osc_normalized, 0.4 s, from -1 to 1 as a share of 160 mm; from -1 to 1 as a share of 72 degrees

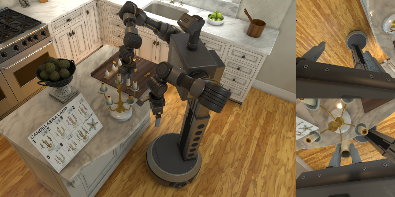R 440 -25 361, 0 -1 -100, -83 -56 1, 26. L 360 361 441, 0 0 -100, 0 -100 0, 110. Base. Camera 582 1066 1341, -17 -67 -73, -98 21 4

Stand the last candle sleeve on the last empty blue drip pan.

[0.003, 0.355, 0.085, 0.000, 0.000, 0.000, 0.63, 0.000, 0.002, -0.001, 0.000, 0.000, 0.000, -1.00, 0.000, 0.000, 0.000]
